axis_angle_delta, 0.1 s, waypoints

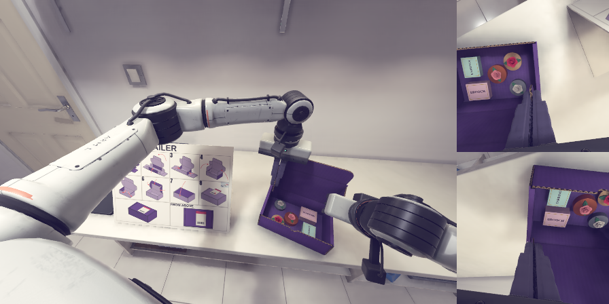R 508 -138 141, 61 -3 -79, 6 100 1, 2. L 529 50 159, 3 -1 -100, -5 100 -1, 2. Base. Head 26 38. Camera 148 38 555, 71 35 -62, 44 -90 0

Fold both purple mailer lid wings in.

right position: -1.4 0.2 -2.0; rotation: 0.05 -0.98 -0.20 12.5; gripper: 0.0
left position: -1.9 -0.1 -1.4; rotation: -0.07 -0.98 0.21 12.3; gripper: 0.0
base: -0.1 0.0 0.0
head: -0.5 -0.1
